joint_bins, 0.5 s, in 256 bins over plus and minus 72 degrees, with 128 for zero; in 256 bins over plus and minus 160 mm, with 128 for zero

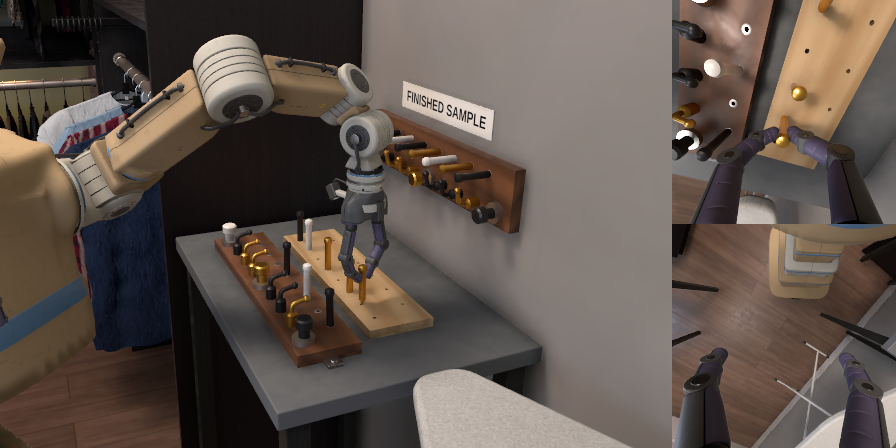R joints 162 5 -117 89 -77 68 75, 324 -122 1105, 0 0 -100, 0 100 0, 126, tips 0 -74 146, 0 74 147. L joints 133 6 107 91 67 39 71, 349 539 935, 0 0 -100, 17 99 0, 6, tips 0 11 145, 0 -12 146. Torso joints 381. Base. Camera 919 -323 1423, -55 75 -36, 81 59 1

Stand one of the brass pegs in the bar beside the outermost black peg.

128 128 128 128 128 128 128 255 128 128 128 128 128 128 137 110 120 150 133 132 111 0 128 128 128 128 128 128 128 128 128 128
